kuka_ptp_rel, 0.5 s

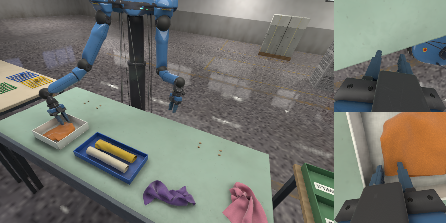R joints 43 29 45 25 -81 -108, 495 -481 32, 22 36 -91, 86 -51 0, 33. L joints 20 -1 105 13 -97 -78, 443 297 111, 17 -17 -97, -86 -51 -6, 39. Torso joints 790. Base. Camera 1455 113 824, -81 12 -58, 9 99 8

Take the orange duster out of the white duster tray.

R: PTP_REL {A1 -0.61, A2 1.62, A3 -5.27, A4 0.35, A5 3.47, A6 -0.99}
L: PTP_REL {A1 -0.23, A2 0.15, A3 -0.18, A4 -0.10, A5 0.02, A6 0.21}
